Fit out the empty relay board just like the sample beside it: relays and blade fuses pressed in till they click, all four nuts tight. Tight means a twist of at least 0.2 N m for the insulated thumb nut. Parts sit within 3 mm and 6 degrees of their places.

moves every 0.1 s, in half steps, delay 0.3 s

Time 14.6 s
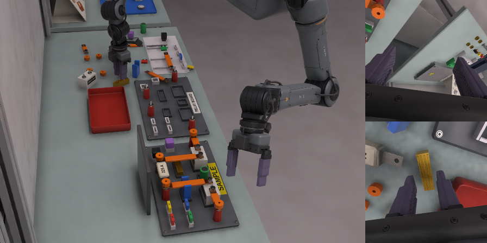C538 R444762662500600500565500424035e458640713 L552717467493586449568466435094e619698553

R503522501
R503540501
R503540501
R500530500
R500516500
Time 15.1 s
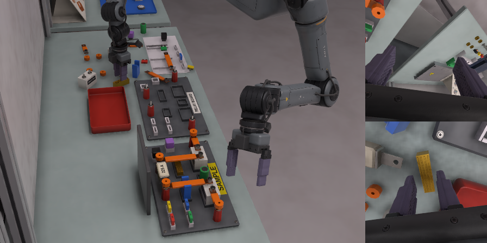C538 R444765662500600500565500424035e458641712 L552717467493586449568466435094e619698553

hold
hold
R500500500500500500466
hold
hold
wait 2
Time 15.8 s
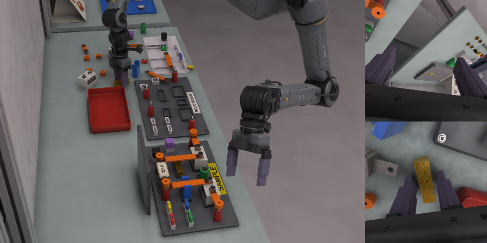C538 R444771662500600500565500424035e458645710 L552717467493586449568466435094e619698553

hold
R500496500
R504470498500496500500
R509442494500492500500
R523434488500482500500e499462520
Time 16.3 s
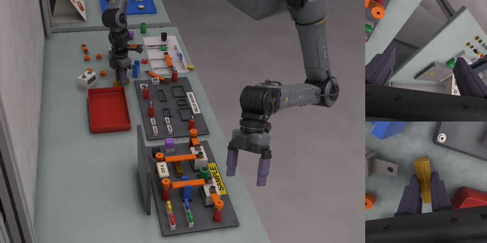C538 R444771662500600500565500424019e458645710 L552717467493586449568466435094e619698553

R538442482499472498500
R548448474499468498500
R553454472502466499500
R557458470502464499500
R558462468500464500500
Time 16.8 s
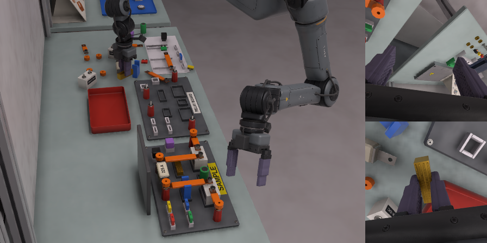C538 R450756659500600499577500436019e458638714 L552717467493586449568466435094e619698553

R563468468500464500500
R566474467500464500500
R566488465499464498500
R566502465499464498500e481516449
R563522468500464500500
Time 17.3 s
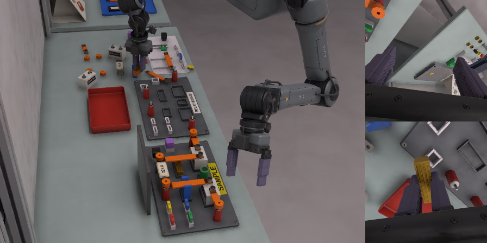C538 R469745649500600500595500468019e456636711 L552717467493586449568466435094e619698553

R555538471500464500500
R549552476500464500500
R537560480500466500500
R527556487500470500500
R516544491500476500500
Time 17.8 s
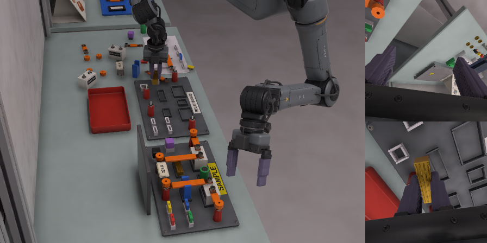C538 R484751641500600500600500500019e453642700 L552717467494586449568466435094e619698553

R509526496499486498500e500510485
R504512498
hold
R500500500500500500500
hold
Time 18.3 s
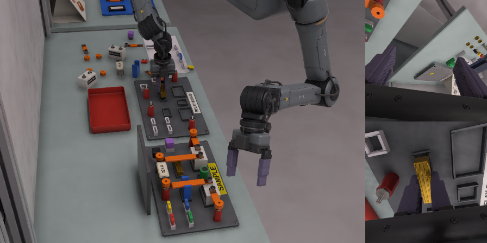C538 R489762639501600500598499521019e453651691 L552717467493586449568466435094e619698553

hold
R500510500500498500500
R501522502
R503524501
R500520500
hold
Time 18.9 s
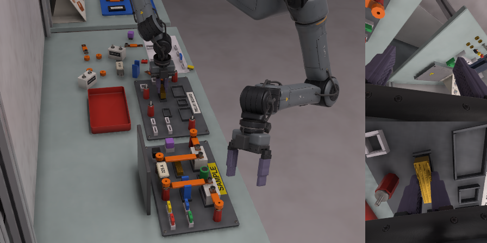C538 R489764639501600500598499522019e453651690 L552717467493586449568466435094e619698553

R500504500
hold
hold
R500504500500500500513 L500500500
hold
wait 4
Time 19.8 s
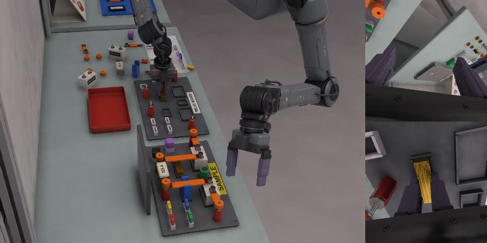C538 R489767639500600500598500522019e454653690 L552717467493586449568466435094e619698553

hold
hold
R497474499500500500526
R498446501
R494434507500498500500
R488438518500496500500e492456527
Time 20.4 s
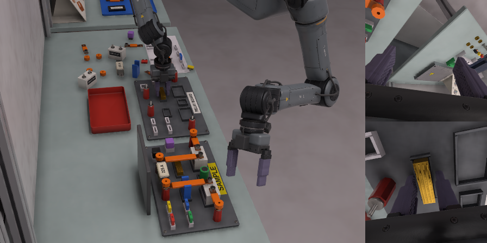C538 R489767639501600500598499522032e454652690 L552717467493586449568466435094e619698553

R473452539500488500500e500452552
R457466563500480500500e513450581
R446480580500474500500e527450597
R441488584500470500500e539456601
R441494582500468500500e551470600
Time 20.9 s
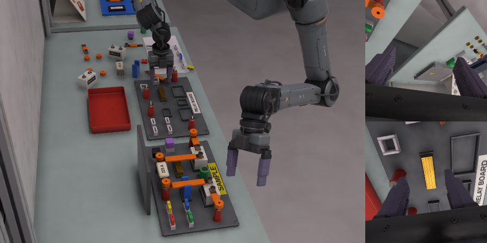C538 R485752645500600500596500529058e453640703 L552717467493586449568466435094e619698553

R441500584500468500500
R440502587501468502500
R440502587501468502500
R440504585500468500500
R440504585500468500500
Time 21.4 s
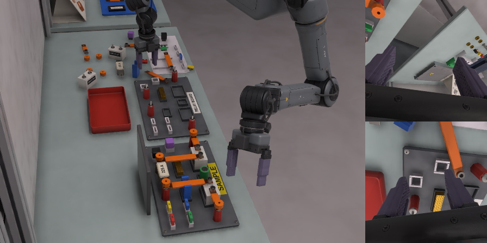C538 R470749666501600500585500552058e464633724 L552717467493586449568466435094e619698553

R440504585500470500500
R441506584500470500500
R441508584501468502500
R441508584501468502500
R440510585500468500500
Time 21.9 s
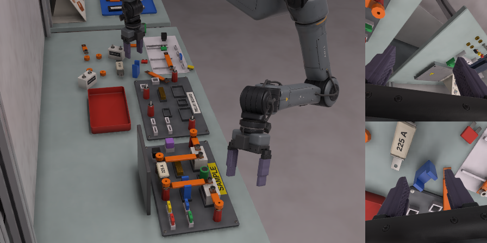C538 R454750689501600500566500575058e475627737 L552717467493586449568466435094e619698553

R441512584500470500500
R450514572501472502500
R459514558501478502500
R477508533500488500500
hold
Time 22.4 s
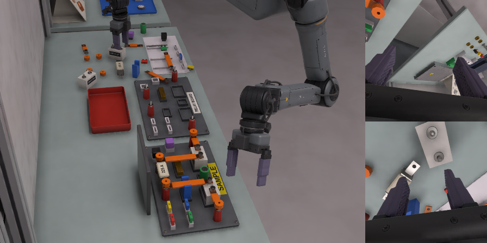C538 R438753713501600500541500591058e478627739 L552717467493586449568466435094e619698553

hold
hold
R500522500500498500500
R499544498
R501550497500498500500
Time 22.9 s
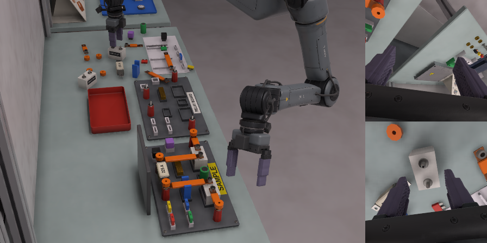C538 R432755721500600500531500595058e477628738 L552717467493586449568466435094e619698553

R502546499
R501538502
R500528500500498500500
R500516500
R500504500
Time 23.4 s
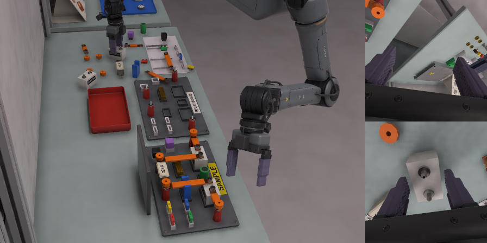C538 R432765721500600500530500595058e472632733 L552717467493586449568466435094e619698553

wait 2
R499500498500500500460
R500500500500500500460
R500500500501500502460
hold
R500500500500500500460
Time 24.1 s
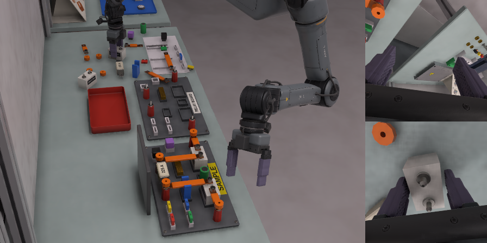C538 R432769720501600500529500596058e471635731 L552717467493586449568466435094e619698553

R500500500499500498490
R502496499500500500490
R505480496500500500490
R513464488500502500490
R527448470500508500490
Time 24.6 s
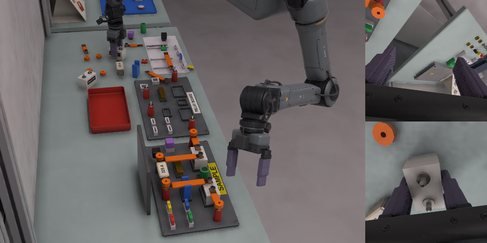C538 R432768721500600500529500596047e471635731 L552717467493586449568466435094e619698553

R546446453500512500490
R558450442500518500500
R563452438500524500500
R564454435497526499500
R566456434497526499500
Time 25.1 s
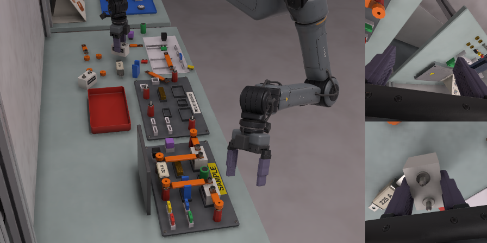C538 R439758714500600500534500594044e477629738 L552717467493586449568466435094e619698553

R567458436499526498500
R566460434500528500500
R567464432500528500500
R569466431499526498500
R569470431499526498500
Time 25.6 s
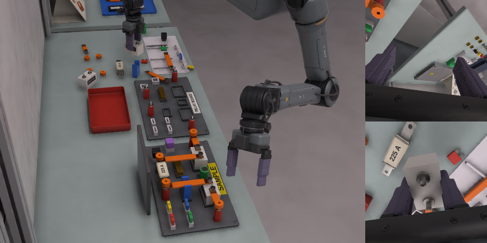C538 R458745695500600500558500582044e484624743 L552717467493586449568466435094e619698553

R571476430500526500500
R573482429500526500500e447518455
R572490428499526498500
R568500429499528498500
R573514431501528497500
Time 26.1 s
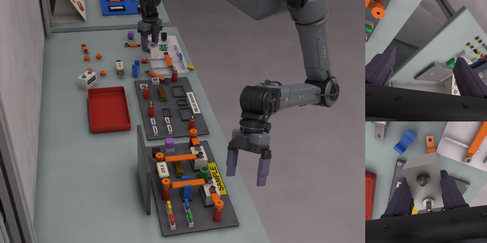C538 R476738678499600500575501566044e479627740 L552717467493586449568466435094e619698553

R568530433500526500500
R563546438500526500500
R554564448499528498500e472570404
R544574459499528498500
R528568473500522500500
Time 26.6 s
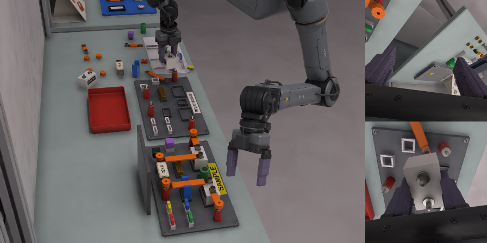C538 R495740658499600500589500545044e460639717 L552717467494586449568466435094e619698553

R518556482500516500500
R507534491500510500500
R503514497500506500500
hold
hold
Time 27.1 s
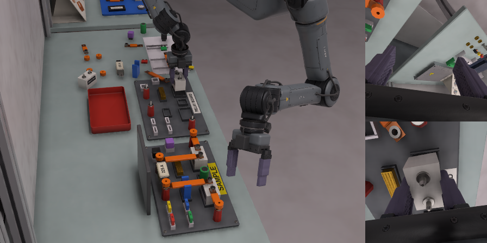C538 R506758648500600500597500525044e458656698 L552717467494586449568466435094e619698553

hold
R498508501
R500520500
R502522499
R500516500
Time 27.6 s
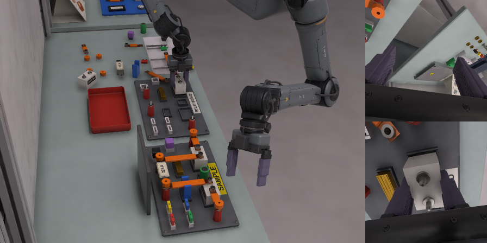C538 R506761647500600500598500522044e458657698 L552717467493586449568466435094e619698553

R498508501
hold
R500506500500500500500
hold
hold
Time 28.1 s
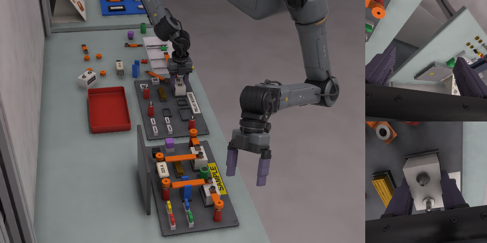C538 R506765647500600500598500522044e459659698 L552717467493586449568466435094e619698553

R500504500500500500512
R500502500
R500500500
hold
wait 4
R500474500
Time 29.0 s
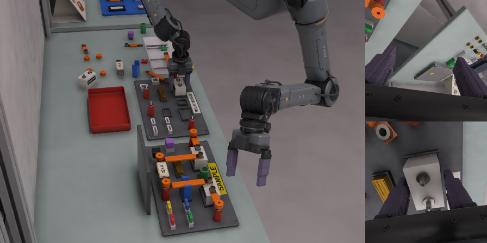C538 R506765647500600500598500522056e459659698 L552717467493586449568466435094e619698553

R500446500e487476499
R496434502
R493436505
R482446518
R464458534
R448476552
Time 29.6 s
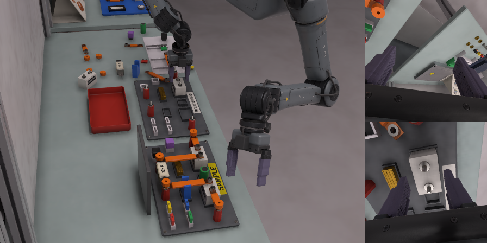C538 R506751648500600500598500522056e457653699 L552717467493586449568466435094e619698553

R438492566
R440506576
R449514581
R466522587
R480528590
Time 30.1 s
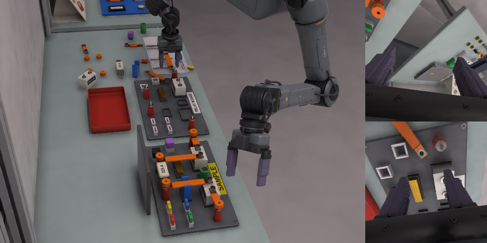C538 R493746660500600500598500522056e461642717 L552717467493586449568466435094e619698553

R498532591
R513534590
R523536588
R527536582
R528534569
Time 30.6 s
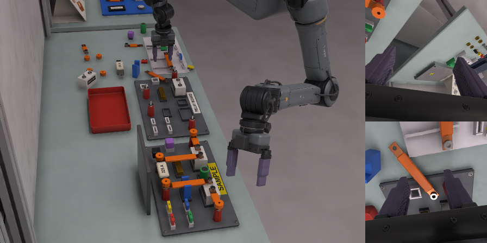C538 R488753685500600500598500522056e478631739 L552717467493586449568466435094e619698553

R524530555
R515518531
hold
hold
hold
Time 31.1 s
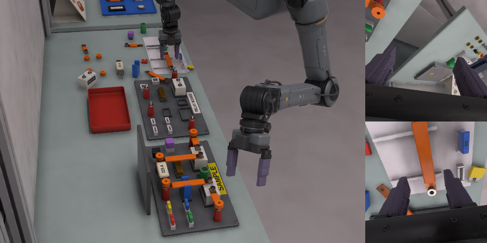C538 R495762704500600500597500522056e486627744 L552717467493586449568466435094e619698553

R501520502500500500480
R501538502
R502538499501500502500
R500528500
R500514500
